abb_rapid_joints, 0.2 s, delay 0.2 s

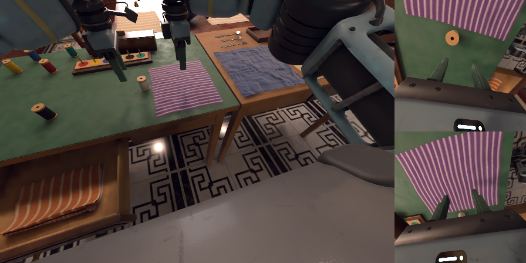R joints 140 7 -100 44 -75 94 -53, 679 -101 886, 0 1 -100, -100 0 0, 53. L joints 136 6 -89 44 95 -99 -51, 676 95 885, 0 1 -100, -100 -1 0, 55. Torso joints 253. Base. Camera 227 -21 1139, 52 -16 -84, -30 -96 0
T_ROB_R: MoveAbsJ [140.0,6.6,-99.7,43.6,-74.5,94.0,-53.4], vmax, fine, tool0;
T_ROB_R: g_MoveTo 53.3;
T_ROB_L: MoveAbsJ [135.9,6.4,-88.9,44.2,95.0,-98.7,-51.4], vmax, fine, tool0;
T_ROB_L: g_MoveTo 54.6;
Set_torso [253.0];
Set_base [0.0,0.0,0.0];

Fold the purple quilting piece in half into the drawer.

T_ROB_L: MoveAbsJ [135.9,6.5,-88.8,44.3,95.0,-98.7,-51.4], vmax, fine, tool0;
Set_base [6.9,-49.7,0.0];
